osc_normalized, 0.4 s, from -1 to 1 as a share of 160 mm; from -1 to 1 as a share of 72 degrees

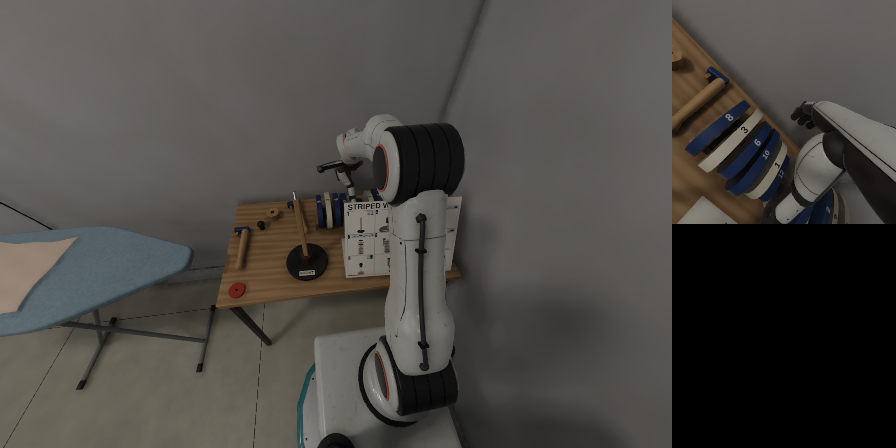R 723 5 165, -14 -18 -97, 98 9 -16, 136, tips 21 -43 158, 30 174 158, 6 175 159, -18 176 154, -41 169 129. Base. Camera 19 146 809, 64 -8 -77, -13 -99 0

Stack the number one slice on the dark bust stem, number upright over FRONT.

[0.003, -0.117, -0.045, -0.017, -0.003, 0.020, -1.00, 0.000, 0.000, 0.000, 0.000, 0.000, 0.000, 0.000, 0.000, 0.000, 0.000, 0.000, 0.000, 0.000, 0.000, 0.000, 0.000, 0.000, 0.000]
